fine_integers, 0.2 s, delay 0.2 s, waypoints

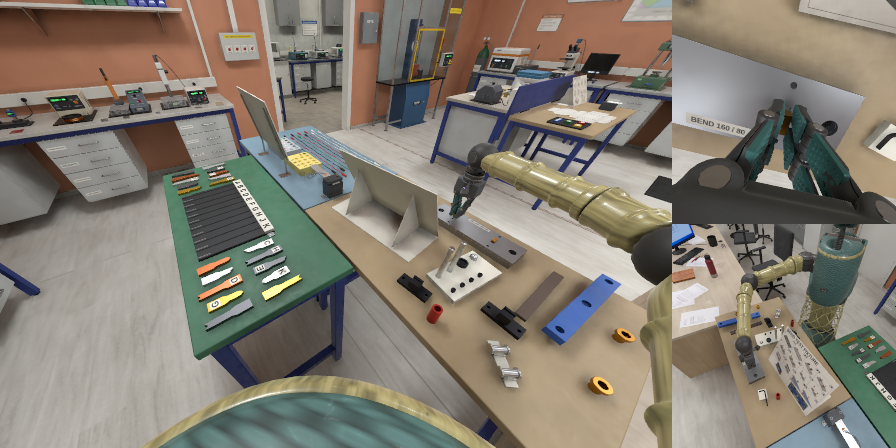R 959 -207 65, 0 0 -100, 60 80 0, 11. Base. Camera 130 27 613, 72 24 -65, 32 -95 0
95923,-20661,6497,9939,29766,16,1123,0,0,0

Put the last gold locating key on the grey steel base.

95923,-20661,5897,9929,29769,16,39,8,0,-5
